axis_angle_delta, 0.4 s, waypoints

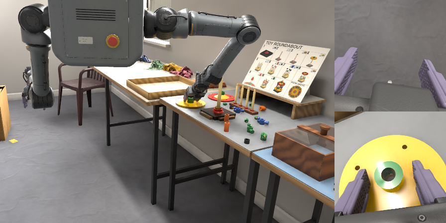R 420 -432 834, 76 13 -64, 16 -99 0, 63. L 479 454 754, 21 11 -97, 1 -99 -11, 94. Base. Camera -1173 -177 1300, 94 -7 -32, -6 -100 4

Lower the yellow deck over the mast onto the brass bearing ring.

right position: 0.0 0.0 0.0; gripper: 2.3
left position: 0.0 0.0 0.0
base: 0.0 0.0 0.0
